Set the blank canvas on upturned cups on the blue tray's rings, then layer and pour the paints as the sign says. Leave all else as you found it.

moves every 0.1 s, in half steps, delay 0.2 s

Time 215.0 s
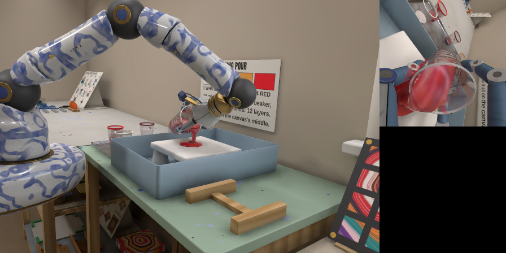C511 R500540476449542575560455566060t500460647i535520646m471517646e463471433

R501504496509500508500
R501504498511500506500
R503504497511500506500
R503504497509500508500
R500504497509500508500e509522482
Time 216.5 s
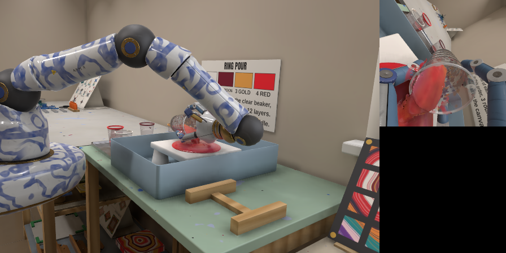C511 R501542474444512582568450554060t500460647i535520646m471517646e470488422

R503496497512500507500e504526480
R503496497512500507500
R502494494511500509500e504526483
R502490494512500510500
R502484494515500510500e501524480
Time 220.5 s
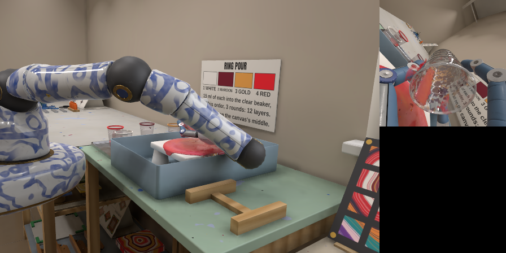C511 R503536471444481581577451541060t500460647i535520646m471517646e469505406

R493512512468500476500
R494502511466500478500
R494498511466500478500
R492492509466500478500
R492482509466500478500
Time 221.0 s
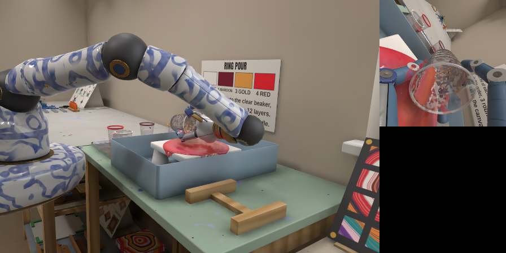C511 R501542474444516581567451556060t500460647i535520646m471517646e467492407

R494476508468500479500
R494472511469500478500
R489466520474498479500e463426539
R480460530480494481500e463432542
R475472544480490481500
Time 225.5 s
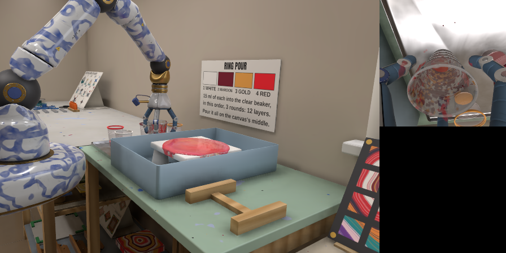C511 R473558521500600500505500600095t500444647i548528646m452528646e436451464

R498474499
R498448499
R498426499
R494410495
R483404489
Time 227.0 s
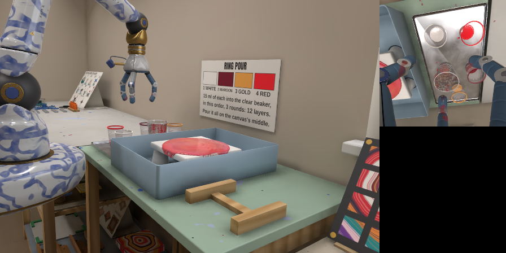C511 R455525508500600500505500600095t500444647i548528646m452528646e408435448

hold
hold
hold
hold
hold
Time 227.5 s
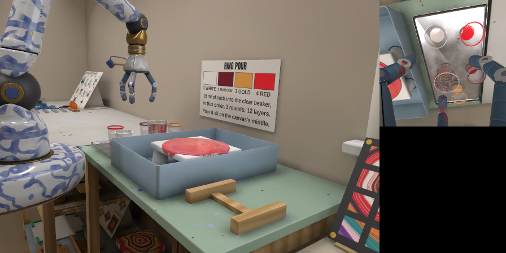C511 R454526508500600500505500600095t500444647i548528646m452528646e408435448

hold
hold
hold
hold
hold
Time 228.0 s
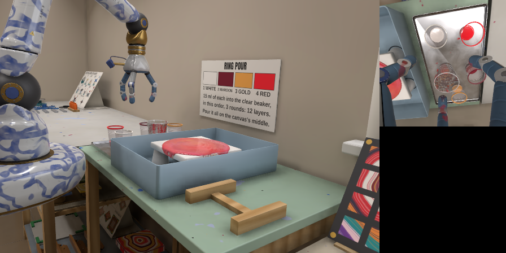C511 R454526508500600500505500600095t500444647i548528646m452528646e408435448

hold
hold
hold
hold
hold
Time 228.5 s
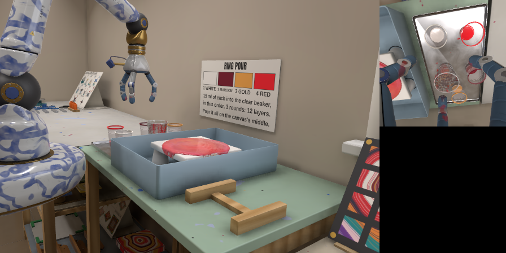C511 R454526508500600500505500600095t500444647i548528646m452528646e408435448

hold
hold
hold
hold
hold
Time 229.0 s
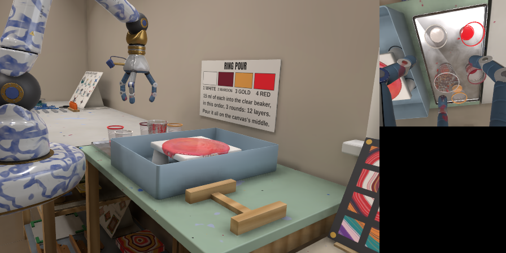C511 R454526508500600500505500600095t500444647i548528646m452528646e408435448

done
